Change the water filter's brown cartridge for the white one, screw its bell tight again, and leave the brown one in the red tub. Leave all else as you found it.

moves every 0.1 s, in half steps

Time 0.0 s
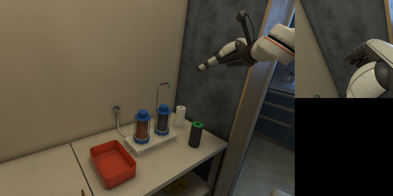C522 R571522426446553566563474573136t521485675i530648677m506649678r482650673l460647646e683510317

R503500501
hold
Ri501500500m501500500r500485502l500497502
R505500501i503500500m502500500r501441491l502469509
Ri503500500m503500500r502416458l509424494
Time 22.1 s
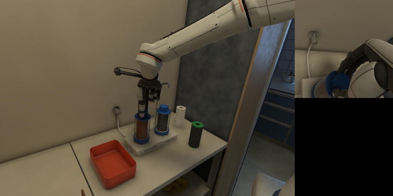C522 R504583422501600499502501600035t523536676i534592677m508594677r486559580l469559573e591478338

R508500502501430502500
R508500502499440503500
R508500502499448503500
R508500502499456503500t497523494m500490497r499501499
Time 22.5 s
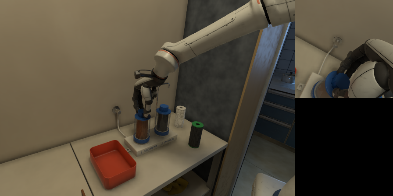C522 R504583422501600500448501585035t523537676i534593677m508594677r486560580l469559572e598476337

R505500501499462503500
R507500503500464500500
R507500503500464500500
R507500503498464501500
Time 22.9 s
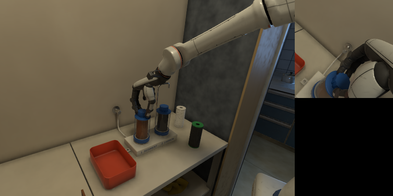C522 R504583422501600500426500567035t522537676i534593678m509594678r485560579l469559572e600475338

R507500503498464501500
R505500504498462501500
R505500504498460501500
R505500504498456501500t497523493m500489496
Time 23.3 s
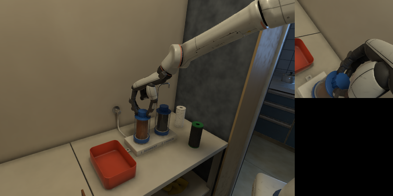C522 R504583422501600500410500544035t522537676i534593678m509594678r485560579l469559572e599476342

R504500502498448501500
R505498504498440501500
R503498505498432501500
R503498505498422501500
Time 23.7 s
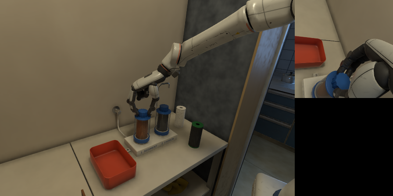C522 R504583422501600501400501501035t521537676i534593678m509595678r485560579l469559572e595480350

R503498505498416501500
R502496503498410501500
R500496504497406499500
R500496504497410499500
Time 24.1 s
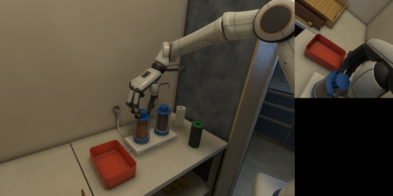C522 R505583422500600501421500439035t521538676i534593678m509595678r485560579l469559572e586490365

R500496504497412499500
R499496503499432498500t497522494m500488496
R499496503499452498500
R499496503499476498500
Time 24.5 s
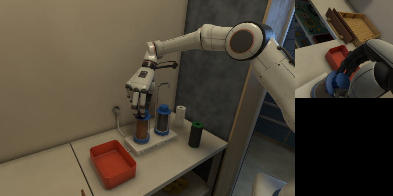C522 R505583422499600500462500408035t521538676i534593678m509596678r485560579l469559572e576502374

hold
R498496501501498497500
hold
hold
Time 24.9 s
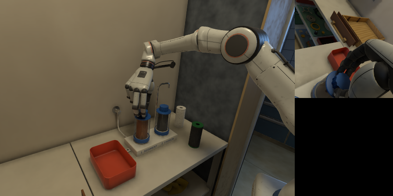C522 R505583423500600500466500406035t520538676i534593678m510596678r485560579l469559572e574504375

R502498499500500500500
hold
Rt500521494m499487495
hold
R502498499
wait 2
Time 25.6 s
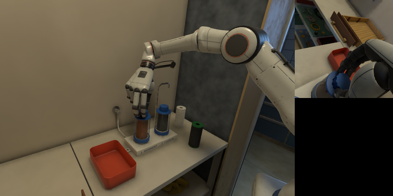C522 R505583422500600500466500406035t519538676i534593678m509596678r486561579l468559572e574504375

hold
R502498499
hold
Rt502521494r501501500l499500500
Rr502501500l498500500
Rr501501500l499500500
Rt501512498i499495499m500492498
R498496501t500501500i500499500m500499500r500499500
R498496501501504502500t500499500i500501500m500501500r499499500
R498498501501508502500t500499500i500501500m500501500l501500500
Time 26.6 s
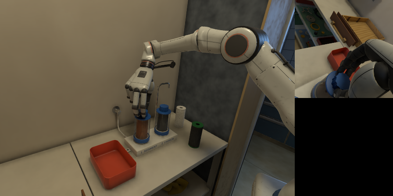C522 R505583423500600500465500406038t520536676i534594678m509597678r487561579l467559572e575504375

R500498500500514500500t499498500i500502500m500502500
R500498500500524500500t499498500i500502500m500502500
R502496499500544500500t500492500i499509500m500507500r500498503l501498503
R503496498503568501500t501493500i499511499r500497509l501499505
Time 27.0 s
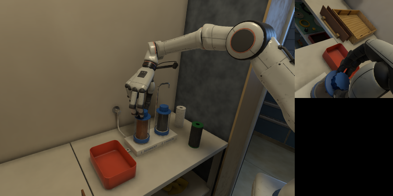C522 R504583423501600499447500415045t519533676i534599678m509600678r486560580l468559573e578500373

R503496498503586501500i499507500r500499507l501499506
R502496496501592502500t501498500r500499504l501499503
R502498499502594503500t501499500i500499500r500500503l502497505
R503498498504590502500
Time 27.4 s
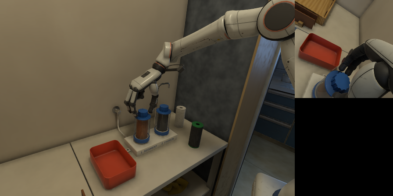C522 R504583423502600499409501458056t520528676i533606678m509605678r486558587l469557578e590485360

R503498498504584502500r500500503l501499505
R503496498504574502500r500500503
R503498498503568501500r500500503
R502498496504558500500r500500503l500500501
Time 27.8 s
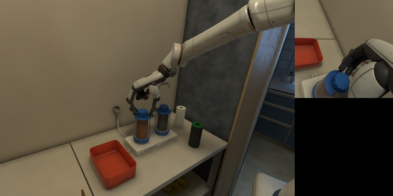C522 R505583423500600498403501524056t521528676i534605678m509605678r486558592l470555584e597478346

R501498497504550500500
R502496499503544501500
R502498499502540499500
R502498499502536499500
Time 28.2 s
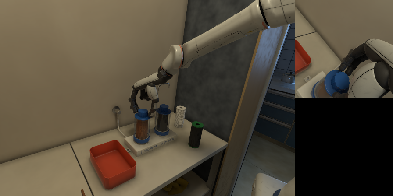C522 R505583423500600499417501556056t521528676i534605678m509605678r486558594l470555584e599476340

R502498499502534499500
R502498496502534499500
R502500499503534498500
R502498499503536498500
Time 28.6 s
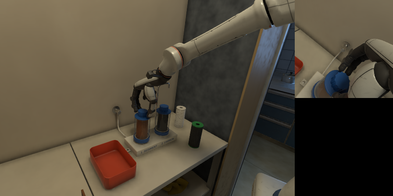C522 R505583423499600499435500576056t521528676i534605678m509605678r486558594l470555584e600475338

R502498499501538497500
R502498499501544497500
R500498500502550499500
R501498502502562499500
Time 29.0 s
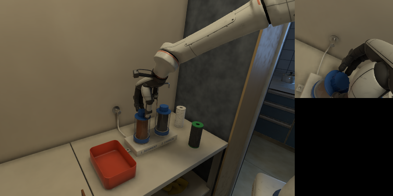C522 R504583422499600499463500593056t521528676i534605678m509605678r486558594l470555584e597476337

R503498501501576497500
R501498502502584496500
R500498500502588496500
R502500499501592497500
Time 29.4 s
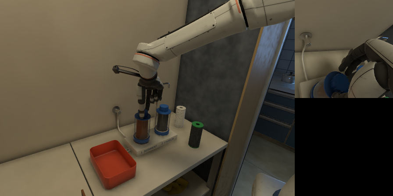C522 R504582423498600500523500597056t521528676i534605678m509605678r486558594l470555584e586480340

R502500499500592496500
R502502499498594497500
R501502497498592497500
R502500499498592497500
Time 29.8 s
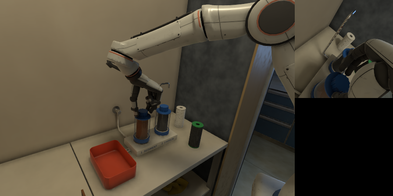C522 R504582423499600501580500560056t521528676i534605678m509605678r486558594l470555584e568492349

R502502499499578498500
R502502499497560499500
R502502496497534499500
R503500498497514499500
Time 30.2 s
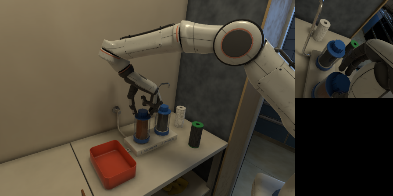C522 R504583423500600501598500518056t521528676i534605678m509605678r486558594l470555584e560503357

hold
R502498499
hold
hold
Rt500503500i500498500m500496499
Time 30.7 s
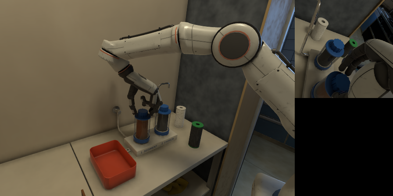C522 R504583423500600500599500517056t521528676i534605678m509605678r486558594l470555584e559504357

Rt500508500i500492500m500490499
Rt500511501i500489501m500488500
Rt500510500i500489500m500489500
Rt500498500i500489500m500495500
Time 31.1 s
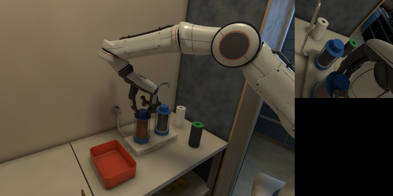C522 R504582423500600500599500517038t521535677i534594678m509594679r486558594l470555584e559504357

Rt501507498i500498499m500497498r500500499
Rt502520495i499494498m499491496r500500496l501501497
Rt503533490i498490496m499487494l501501496
R503498501500496500500t502525493i498492497m499489496r500500496
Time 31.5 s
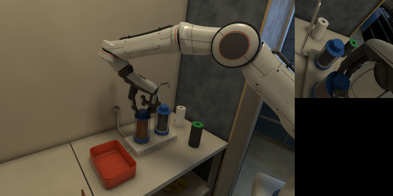C522 R504583423500600500598500517035t521537676i534592678m509593677r486558590l470556581e559504357

R503494501500482500500t502524494i499491497m500488496r500500496l501501496
R504490500501464502500t502527493i499489497m500486495r500500496
R504490500501440502500t502530491i498487496m500485494r500501496l500501497
R505490501501422502500t502533490i498486496m499483494r499501496l500501497
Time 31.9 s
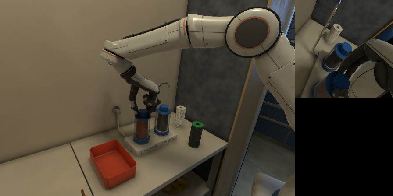C522 R504583423500600499587500550035t522537676i534592677m509593678r486558586l470557577e564497352

R505490501501412502500t502534490r499501496l500501497
R505490501501408502500r499501496l500501497
R505492501501406502500t501534489r500501497l500501497
R505492501501406502500
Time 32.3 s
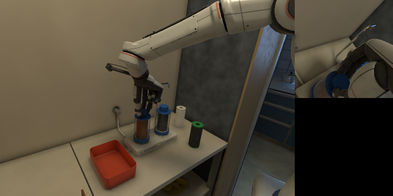C522 R504582423501600499543501590034t523536677i534592677m508592678r486559581l469559574e579483343

R505492501501406502500t500534489r500502498
R507492500502406503500
R507492500500412504500
R507492500499426503500
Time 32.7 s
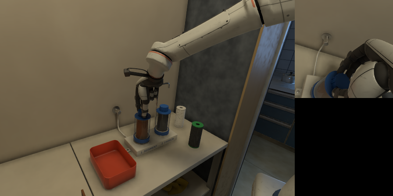C522 R504582422501600499468501595034t524537676i534592677m508592678r486560580l469559573e595476337

R507494500499440503500t498533489
R507494500499452503500
R507494500499460503500
R505492501499462503500
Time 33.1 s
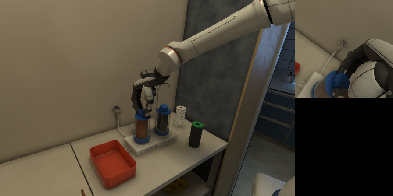C522 R504582422501600500437500577034t523537676i534593678m508593678r486560580l469559573e599475337

R505492501499464503500
R505492501498466501500
R505492501498466501500t497532490m500483493
R505492501498464501500
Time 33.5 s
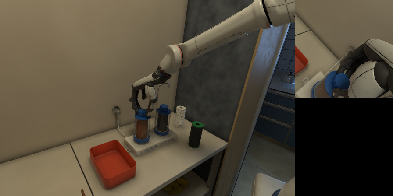C522 R504582422501600501419500558034t523537676i534593678m509593678r486560580l469559573e600475339

R505492501498460501500
R504492502498456501500
R504492502497454502500
R504492502497446502500
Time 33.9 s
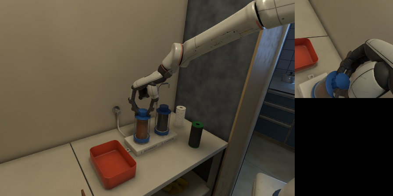C522 R504582422500600501406500533034t522538676i534593678m509594678r486561580l469559573e599477343

R504490502498440501500
R504490502498430501500
R502490503498422501500
R503490505497414499500
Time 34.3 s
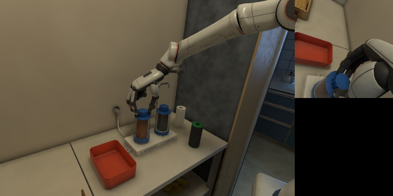C522 R504582422500600501404500473034t521537676i534592678m509594678r486561580l469559573e593482354

R502490503497408499500
R502490503497408499500
R502490503497408499500
R502490503497416499500
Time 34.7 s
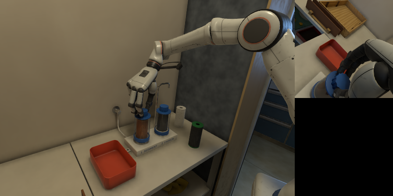C522 R504582423499600501443500418034t520537676i534592677m509594678r486561580l469559573e582495369

R501490502496438498500
R500498500498460497500
R500498500498482497500
R502498499
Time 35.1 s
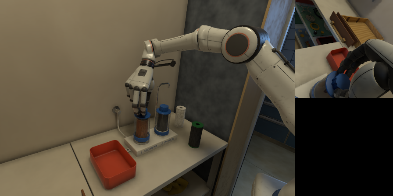C522 R504581423499600500466500406034t519537676i534592677m509594678r486561580l469559573e575504375

Rt502531491i498488497
Rt501524494i498491498m499485494r499501499l500501499
R502496499t501523494i498492498m499486494
R502492499
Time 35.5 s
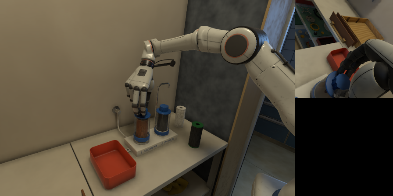C522 R504581423500600499465500406035t519537676i534592678m509594678r485561579l468560572e574504375

R502484499t502524494
R501470497500504500500
R501456497500510500500
R502440499503516501500t502525493i498491498l501499500
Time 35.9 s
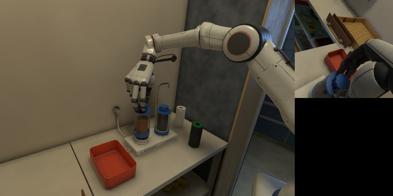C522 R504574423500600500460500408035t519537677i534592678m508594678r485561579l468560572e575503374

R502430499503524501500t502529492i498490497m500484494
R503420498500530500500t503532490i498488496m500482493
R503414498498534501500t503533490i498487496
R503414498500536500500
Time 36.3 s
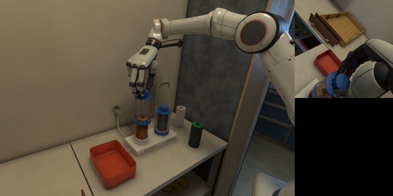C522 R504559423500600500443500418035t520537676i533592678m509594678r485561579l469559572e581496370

R506418494500534500500
R514426485501530502500
R526442473501526502500
R540464458501520502500
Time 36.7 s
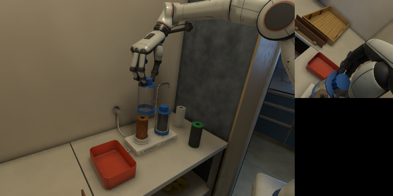C522 R508543419500600500424500435034t520537676i533592678m509594678r485561579l469559572e588487362

R548492448500516500500
R551520444500516500500
R549546445500516500500
R545566450500516500500
